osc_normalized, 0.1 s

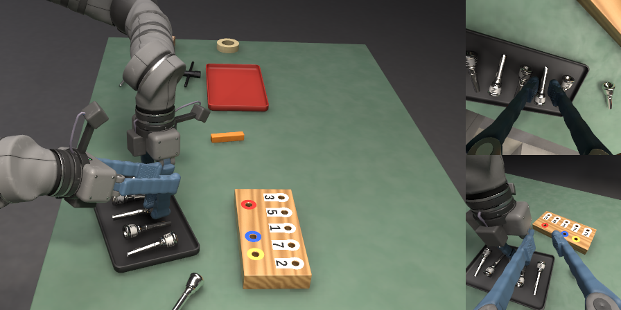R 530 -87 166, 62 67 -42, 76 -63 12, 32. L 504 -19 55, 2 -8 -100, 62 -78 7, 18. Camera 720 -810 708, -9 83 -55, 99 15 6

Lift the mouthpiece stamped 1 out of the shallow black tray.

[-0.001, -0.003, 0.001, 0.000, 0.000, 0.000, 0.43, 0.002, 0.001, -0.008, 0.000, 0.000, 0.000, 0.71]
